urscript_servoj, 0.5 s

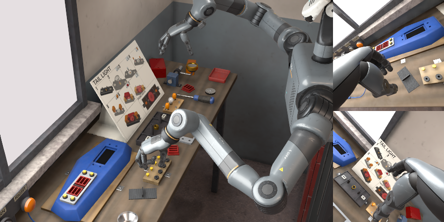R joints 59 80 -30 104 -104 84 -144, 561 -231 360, 0 0 -100, 100 0 0, 96, tips 17 -13 122, 29 106 124, 6 107 125, -18 107 121. L joints 28 54 -34 118 31 -82 57, 588 220 153, -1 0 -100, -99 -11 1, 33, tips 17 -20 124, 26 -70 125, 6 -71 125, -13 -40 67. Torso joints 702. Base. Camera 391 1395 1181, 10 -82 -56, -99 -13 1
servoj([1.0292, 1.3893, -0.5307, 1.8192, -1.8216, 1.4611, -2.5085]) # right
rq_move(0) # right
set_thumb([0.017, -0.013, 0.122]) # right
set_index([0.029, 0.106, 0.124]) # right
set_middle([0.006, 0.107, 0.125]) # right
set_ring([-0.018, 0.107, 0.121]) # right
servoj([0.4969, 0.9377, -0.5921, 2.0537, 0.5482, -1.4267, 0.9953]) # left
rq_move(166) # left
set_thumb([0.017, -0.020, 0.124]) # left
set_index([0.026, -0.070, 0.125]) # left
set_middle([0.006, -0.071, 0.125]) # left
set_ring([-0.013, -0.040, 0.067]) # left
set_torso([0.702])
set_base([0.000, 0.000, 0.0000])

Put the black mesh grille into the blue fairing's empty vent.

servoj([1.0271, 1.3903, -0.5305, 1.8203, -1.8212, 1.4595, -2.5082]) # right
servoj([0.4973, 0.8192, -0.7233, 1.8040, 0.3891, -1.2493, 1.0480]) # left
rq_move(250) # left
set_thumb([0.019, -0.046, 0.117]) # left
set_index([0.025, -0.057, 0.122]) # left
set_middle([0.006, -0.058, 0.121]) # left
set_ring([-0.013, -0.040, 0.065]) # left
